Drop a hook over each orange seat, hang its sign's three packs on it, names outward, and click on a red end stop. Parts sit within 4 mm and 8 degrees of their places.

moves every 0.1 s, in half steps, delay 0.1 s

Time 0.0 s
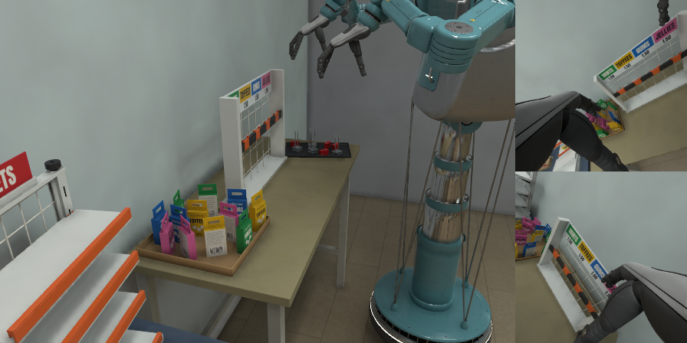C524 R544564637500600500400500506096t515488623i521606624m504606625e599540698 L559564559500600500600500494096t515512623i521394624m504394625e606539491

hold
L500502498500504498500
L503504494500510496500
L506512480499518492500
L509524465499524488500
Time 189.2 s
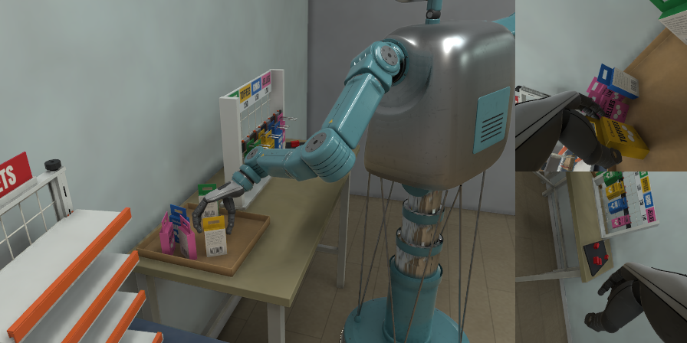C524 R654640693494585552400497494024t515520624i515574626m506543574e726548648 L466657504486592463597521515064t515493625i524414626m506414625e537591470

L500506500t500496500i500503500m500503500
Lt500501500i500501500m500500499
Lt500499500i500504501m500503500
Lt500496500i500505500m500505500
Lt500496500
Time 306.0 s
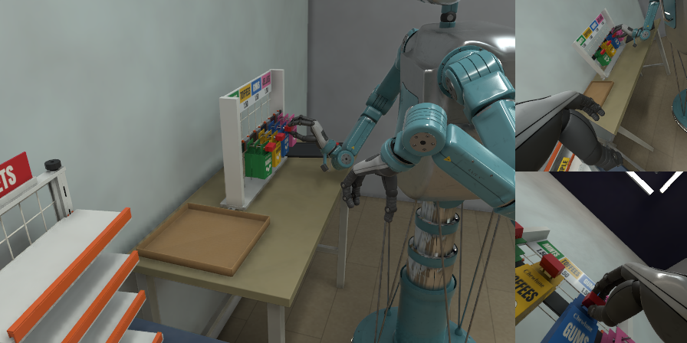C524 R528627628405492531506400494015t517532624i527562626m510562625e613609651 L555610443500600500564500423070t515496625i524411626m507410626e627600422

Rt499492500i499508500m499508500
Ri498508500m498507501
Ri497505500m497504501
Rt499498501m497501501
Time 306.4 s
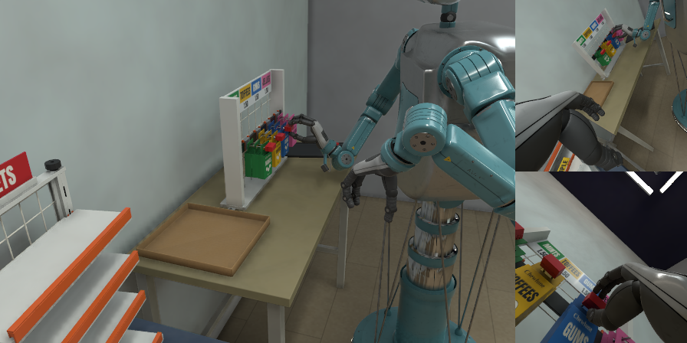C524 R528627628405492531506400494029t516525624i526570626m509569625e613609651 L555610443500600500564500423070t515496625i524411626m507410626e627600422

Rm498500500
hold
Rm499500500
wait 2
R521500492
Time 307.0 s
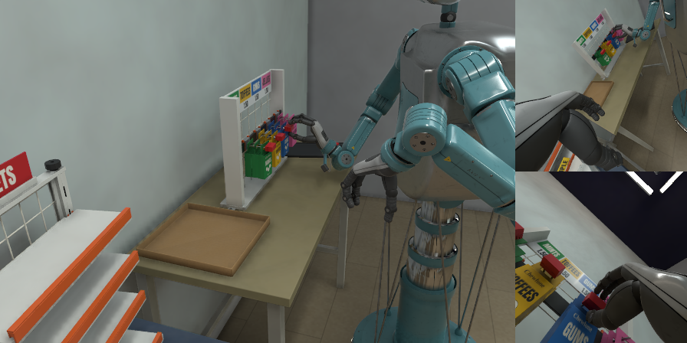C524 R528627628405492531506400494030t515524625i524570625m506570626e613609651 L555610443500600500564500423070t515496625i524411626m507410626e627600422

R541500486
R554500485495500492500
R555502491489500483500
R548508504486500475500
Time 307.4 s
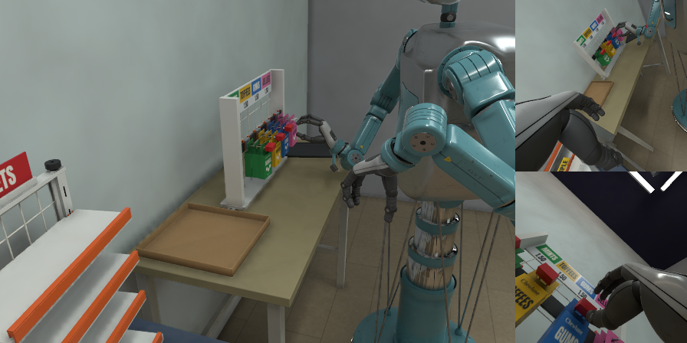C524 R536627625405497531502400497030t515524625i524570625m506570626e617608652 L555610443500600500564500423070t515496625i524411626m507410626e627600422

R538514521487500469500
R531518539487500467500e524452542
R528522551485502465500
R525522560487504465500
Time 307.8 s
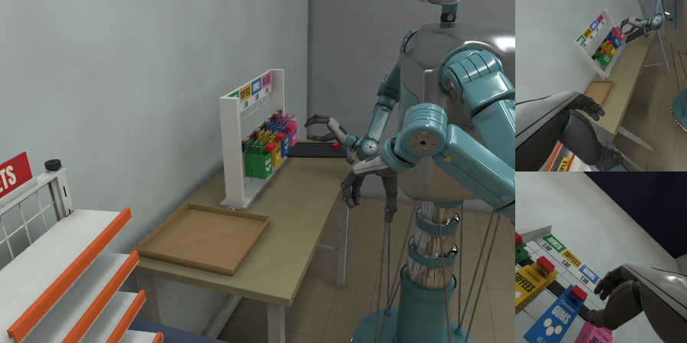C524 R544631631407521530480402507030t515524625i524570625m506570626e624601660 L555610443500600500564500423070t515496625i524411626m507410626e627600422

R524524566489504465500
R524524574489506465500
R525524578487506465500
R525522582489506465500
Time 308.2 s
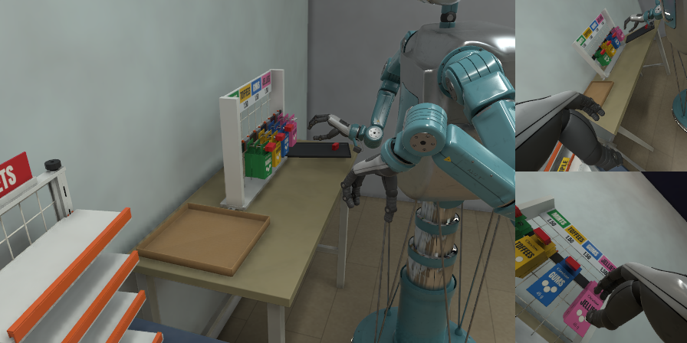C524 R550637646417548530455412516030t515524625i524570625m506570626e629587668 L555610443500600500564500423070t515496625i524411626m507410626e627600422

R527520585489508463500
R529516587487508465500
R531516587487508465500
R533514587487510465500
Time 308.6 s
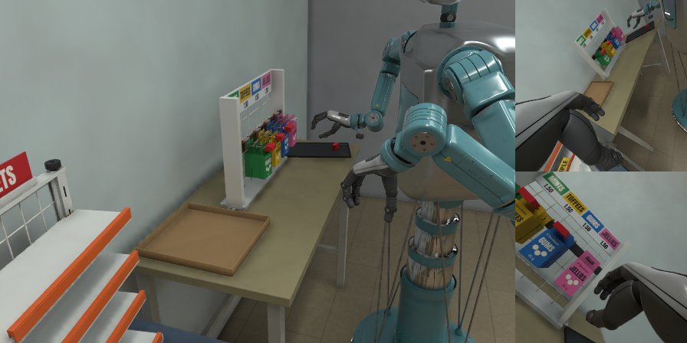C524 R557642664434570528435428526030t515524625i524570625m506570626e630570674 L555610443500600500564500423070t515496625i524411626m507410626e627600422

R535512585487512467500
R539510582485512467500
R540510576483512466500
R540510570483512468500
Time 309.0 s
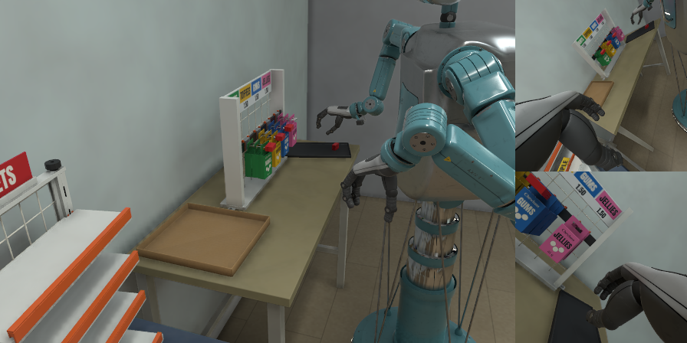C524 R565646681456586524423450538030t515524625i524570625m506570626e630553676 L555610443500600500564500423070t515496625i524411626m507410626e627600422

R541510564483512470500
R539514558483512468500
R538520551481510468500
R532530543481508470500
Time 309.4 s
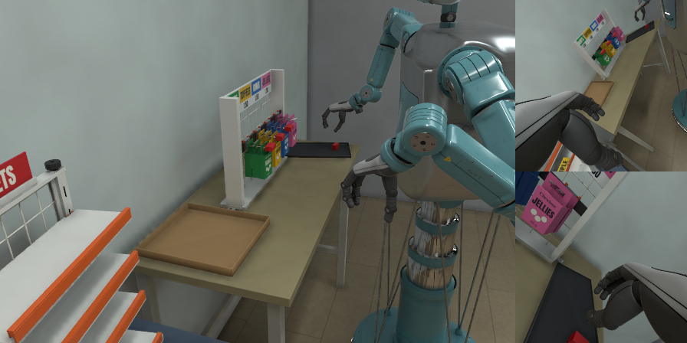C524 R574649694479597515418474550030t515524625i524570625m506570626e630543675 L555610443500600500564500423070t515496625i524411626m507410626e627600422

R525538532480504472500
R516540519484502477500
R507534511487500483500
R504520504493498491500
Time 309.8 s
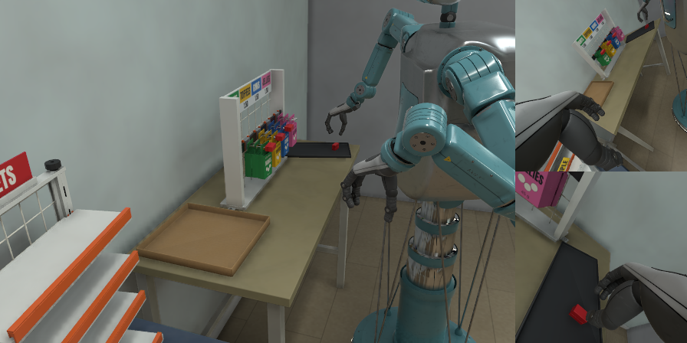C524 R580657700497600502417497555030t515524625i524570625m506570626e629544675 L555610443500600500564500423070t515496625i524411626m507410626e627600422

R502508500
hold
hold
R498516502502500498500
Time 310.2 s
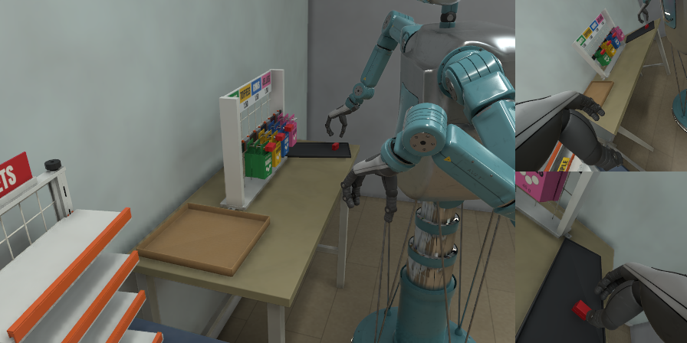C524 R580659700500600500416500554030t515524625i524570625m506570626e629546676 L555610443500600500564500423070t515496625i524411626m507410626e627600422

R498532502
R500544502
R500546500t500504500i500498500m500497500
R500542500t500505500i500495500m500495500
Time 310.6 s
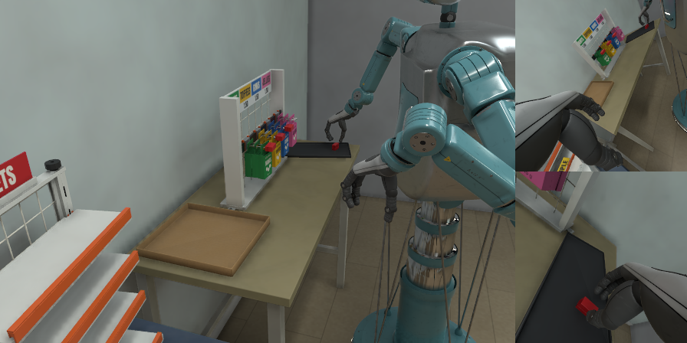C524 R580666700501600501416500554030t515524625i524570625m506570626e629551676 L555610443500600500564500423070t515496625i524411626m507410626e627600422

R500532500t500502499i499500500m500499499
R498516502t500506499i499497500m500497499
Rt500501500i500498500m500499500
R500500500t500504499m500498499
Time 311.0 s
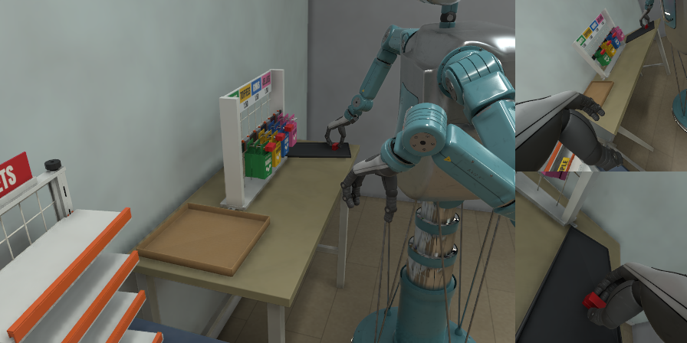C524 R580671700500600501416500554022t515530624i523567625m506566625e630558676 L555610443500600500564500423070t515496625i524411626m507410626e627600422

Rt499500500m500499500
Rt500503500i500495500m500496500
Rm500497501
Rt500503500i500495500m500496500
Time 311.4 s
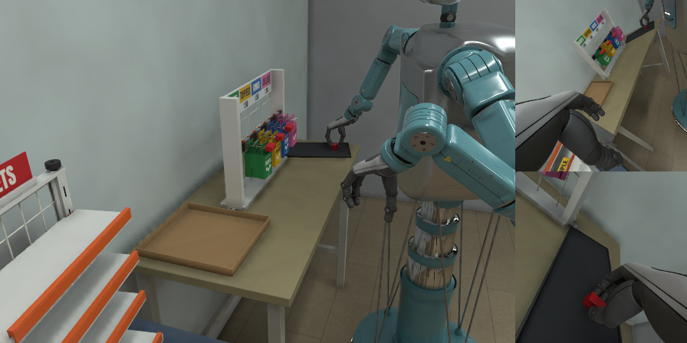C524 R580671700500600501416500554016t515532624i524563625m506563625e630559676 L555610443500600500564500423070t515496625i524411626m507410626e627600422

Rt500499500i500499500m500495500
Rt500502500i500498500m500499500
Rt501509498i499496499m500498499
Rt501515496i499493498m500496498
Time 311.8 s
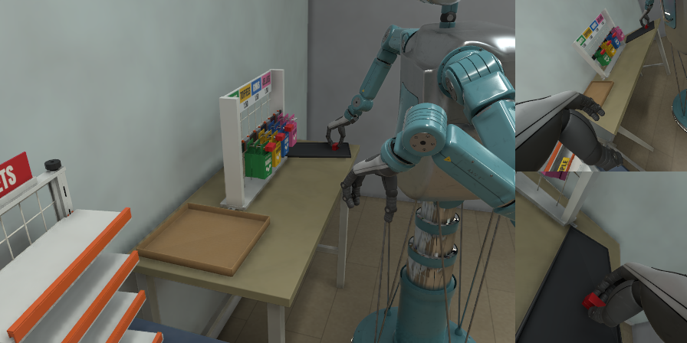C524 R580671700500600501416500554015t515531625i524561626m506561626e630558676 L555610443500600500564500423070t515496625i524411626m507410626e627600422

Rt501516495i499493497m500494497
Rt501516495i498491497m499492497
hold
hold
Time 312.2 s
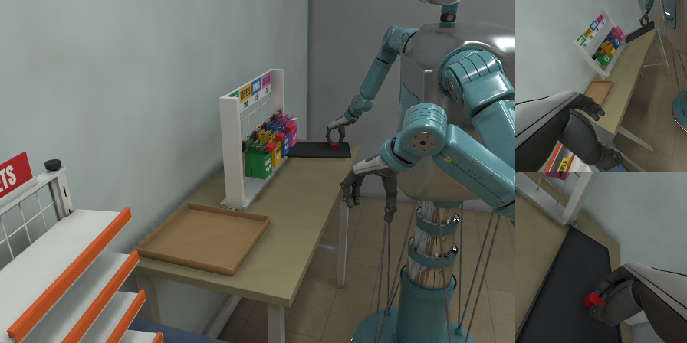C524 R580671700500600501416500554012t515533624i524560625m506561625e630558676 L555610443500600500564500423070t515496625i524411626m507410626e627600422

R500480500t502516495m500493497
R498458498
R494438495505500508500
R489430487512500519500
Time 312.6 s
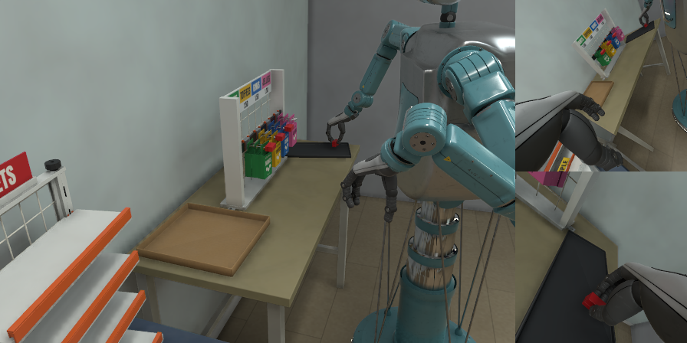C524 R580665700500600501416499554012t515533624i523560625m506560625e629554676 L555610443500600500564500423070t515496625i524411626m507410626e627600422

R474436474516500527500
R461450462517496532500
R452462458519494534500
R448468453519492534500
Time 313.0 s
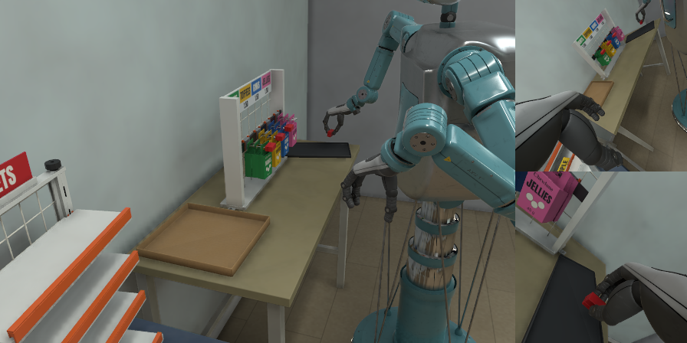C524 R573653694479597513418475551012t515533624i523560625m506560625e629546676 L555610443500600500564500423070t515496625i524411626m507410626e627600422

R448474449519492534500
R452476450517490536500
R456478448517490536500
R460478448517490534500
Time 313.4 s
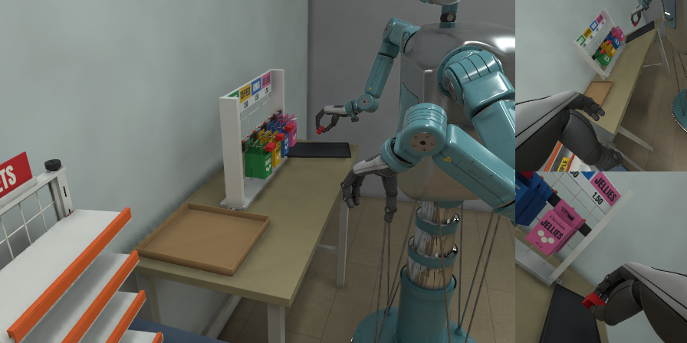C524 R561646684455586524424449541012t515533624i523560625m506560625e630552676 L555610443500600500564500423070t515496625i524411626m507410626e627600422

R466478447517490534500
R472478447515490535500
R479478446515492535500
R482478448515492535500
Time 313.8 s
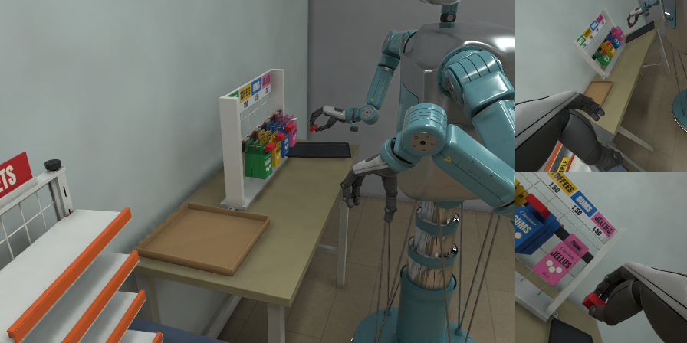C524 R554641673433569529438427529012t515533624i523560625m506560625e630563675 L555610443500600500564500423070t515496625i524411626m507410626e627600422

R487478447515492537500
R491478447515494537500
R494476449513494537500
R496476451513496537500
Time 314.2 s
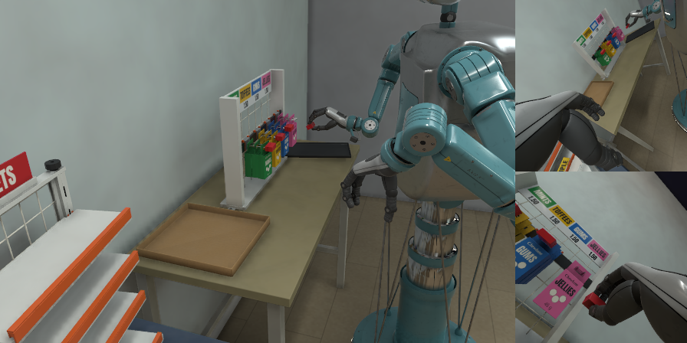C524 R550635662417545532459411518012t515533624i523560625m506560625e630576673 L555610443500600500564500423070t515496625i524411626m507410626e627600422

R496478451515496537500
R494480455515498535500
R485484465513500535500
R478488476513500533500
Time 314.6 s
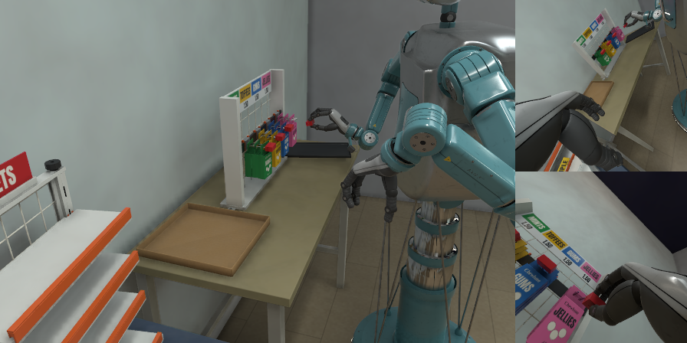C524 R549629652407518533484402507012t515533624i523560625m506560625e629588668 L555610443500600500564500423070t515496625i524411626m507410626e627600422

R471494489512500527500
R470498499510502519500
R478498502505502510500
hold
